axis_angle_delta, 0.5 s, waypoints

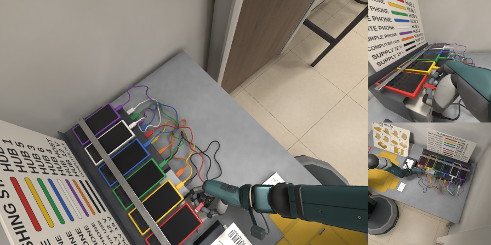R 488 531 114, -3 78 -63, 100 4 1, 1, tips 16 35 106, 18 58 109, 7 45 63. Base. Camera 542 498 719, 27 -16 -95, -65 -76 -5

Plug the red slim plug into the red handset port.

position: 0.1 -0.1 0.0; rotation: 0.18 0.13 -0.98 0.3; gripper: 0.0; thumb: 0.3 0.9 -0.4; index: 0.1 -0.9 -0.5; middle: 0.0 0.0 -0.1
base: 0.0 0.0 -0.1
